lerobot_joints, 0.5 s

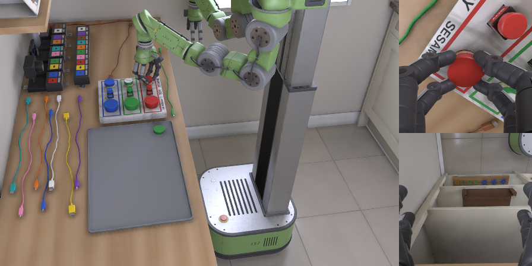R joints 73 -30 76 64 125 141 -37, 187 -543 -4, 0 0 -100, 0 100 0, 126, tips 18 -74 147, 18 74 147, -18 74 147, -18 -74 147. L joints -39 4 72 33 54 -139 -48, 457 -110 57, 0 0 -100, 78 63 0, 18, tips 20 16 146, 18 -18 146, -18 -18 146, -18 17 145. Torso joints 713. Base. Camera 551 1483 1157, -15 -74 -66, -98 17 3
{"right_j1.pos": 72.8, "right_j2.pos": -30.2, "right_j3.pos": 75.6, "right_j4.pos": 64.0, "right_j5.pos": 125.5, "right_j6.pos": 140.8, "right_j7.pos": -37.3, "right_grip.pos": 100, "right_thumb_x.pos": 18.4, "right_thumb_y.pos": -73.8, "right_thumb_z.pos": 146.7, "right_index_x.pos": 18.4, "right_index_y.pos": 73.7, "right_index_z.pos": 146.7, "right_middle_x.pos": -18.4, "right_middle_y.pos": 73.7, "right_middle_z.pos": 146.7, "right_ring_x.pos": -18.4, "right_ring_y.pos": -73.7, "right_ring_z.pos": 146.7, "left_j1.pos": -39.2, "left_j2.pos": 4.4, "left_j3.pos": 71.6, "left_j4.pos": 32.5, "left_j5.pos": 53.5, "left_j6.pos": -139.4, "left_j7.pos": -48.5, "left_grip.pos": 14, "left_thumb_x.pos": 19.5, "left_thumb_y.pos": 15.7, "left_thumb_z.pos": 145.6, "left_index_x.pos": 18.4, "left_index_y.pos": -18.1, "left_index_z.pos": 145.6, "left_middle_x.pos": -18.4, "left_middle_y.pos": -18.2, "left_middle_z.pos": 145.6, "left_ring_x.pos": -18.4, "left_ring_y.pos": 17.2, "left_ring_z.pos": 145.3, "t1.pos": 713.0, "forward.pos": 0.0, "left.pos": 0.0, "turn_left.pos": 0.0}

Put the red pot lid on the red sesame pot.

{"right_j1.pos": 72.5, "right_j2.pos": -29.8, "right_j3.pos": 75.5, "right_j4.pos": 63.5, "right_j5.pos": 125.3, "right_j6.pos": 140.8, "right_j7.pos": -37.1, "right_grip.pos": 100, "right_thumb_x.pos": 18.4, "right_thumb_y.pos": -73.8, "right_thumb_z.pos": 146.7, "right_index_x.pos": 18.4, "right_index_y.pos": 73.6, "right_index_z.pos": 146.7, "right_middle_x.pos": -18.4, "right_middle_y.pos": 73.6, "right_middle_z.pos": 146.7, "right_ring_x.pos": -18.4, "right_ring_y.pos": -73.6, "right_ring_z.pos": 146.7, "left_j1.pos": -39.1, "left_j2.pos": 4.7, "left_j3.pos": 68.3, "left_j4.pos": 33.6, "left_j5.pos": 51.4, "left_j6.pos": -136.4, "left_j7.pos": -50.7, "left_grip.pos": 2, "left_thumb_x.pos": 17.3, "left_thumb_y.pos": -6.5, "left_thumb_z.pos": 134.6, "left_index_x.pos": 21.4, "left_index_y.pos": 13.9, "left_index_z.pos": 128.6, "left_middle_x.pos": -15.4, "left_middle_y.pos": 14.3, "left_middle_z.pos": 128.6, "left_ring_x.pos": -15.4, "left_ring_y.pos": -13.7, "left_ring_z.pos": 129.4, "t1.pos": 712.1, "forward.pos": 0.0, "left.pos": 0.1, "turn_left.pos": 0.0}
